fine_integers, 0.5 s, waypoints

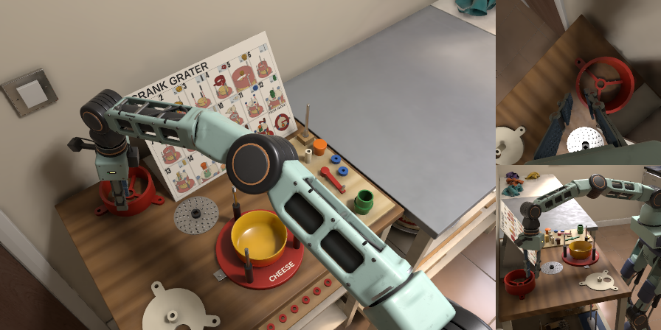R 723 202 81, 8 13 -99, 87 -49 0, 30. Base. Camera 48 268 889, 54 -35 -77, -59 -81 -5
72275,20243,8117,-26432,-15380,-2096,2980,0,0,0

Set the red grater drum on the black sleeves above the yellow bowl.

72508,20733,4334,-26431,-15378,-2078,2981,-5,-12,0
